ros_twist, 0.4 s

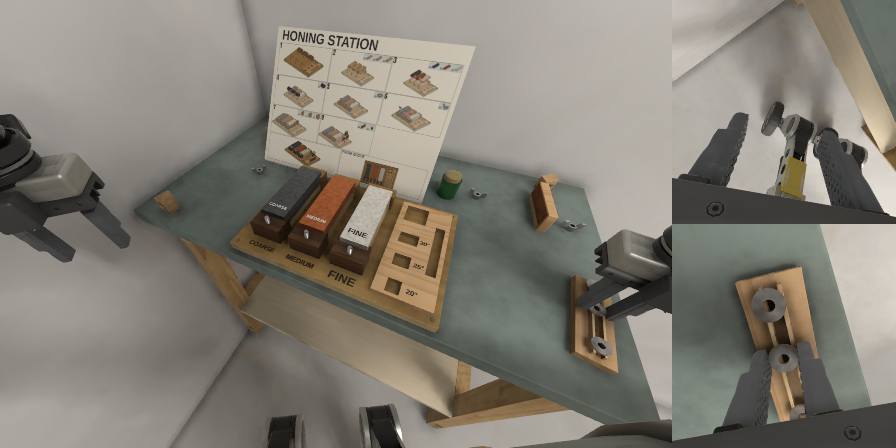R 235 -412 30, 0 0 -100, -62 -79 0, 23. L 350 309 112, 0 0 -100, 26 -97 0, 58. Base. Head -5 48. Camera 118 -7 383, 66 -6 -75, -9 -100 0

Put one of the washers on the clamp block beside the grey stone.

right_twist: {linear: {x: 0.000, y: 0.005, z: 0.062}, angular: {x: 0.00, y: 0.00, z: 0.00}}
right_gripper: {position: 0.000}
left_twist: {linear: {x: 0.000, y: 0.000, z: 0.000}, angular: {x: 0.00, y: 0.00, z: 0.00}}
left_gripper: {position: 0.058}
cmd_vel: {linear: {x: 0.000, y: 0.000}, angular: {z: 0.000}}
head: {pan: 0.00, tilt: 0.00}
